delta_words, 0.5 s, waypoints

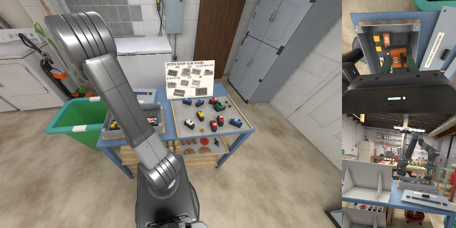R -364 501 554, 1 100 0, -18 0 98, 40. Camera 667, 0 74 67, 100 0 0

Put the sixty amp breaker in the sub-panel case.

R left 27 down 47 cw 3 close 10
